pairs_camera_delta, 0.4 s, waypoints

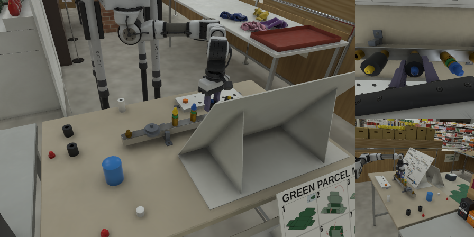R 128 -47 968, -2 80 60, -79 35 -50, 33. Base. Camera 1482, 2 -80 -60

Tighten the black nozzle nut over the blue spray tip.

position x=+0 y=+1 z=-2 rotation rx=+0.3 ry=+0.5 rz=-0.2 grip=+15 | base forward=+0 left=+0 turn_left=+0.0
